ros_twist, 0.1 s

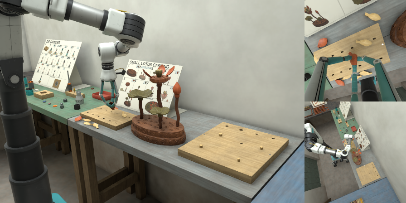R 456 -34 82, 4 7 -100, -75 -66 -8, 5, tips 0 -19 197, 4 -1 199, -3 -1 198. Base. Camera -303 -1208 543, 63 71 -31, 74 -68 -4

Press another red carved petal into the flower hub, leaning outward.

twist: {linear: {x: 0.005, y: 0.024, z: -0.009}, angular: {x: 0.08, y: 0.54, z: -0.94}}
gripper: {position: 0.016}
thumb: {thumb_x: 0.000, thumb_y: 0.000, thumb_z: 0.000}
index: {index_x: 0.000, index_y: 0.000, index_z: 0.000}
middle: {middle_x: 0.000, middle_y: 0.000, middle_z: 0.000}
cmd_vel: {linear: {x: 0.000, y: 0.000}, angular: {z: 0.00}}
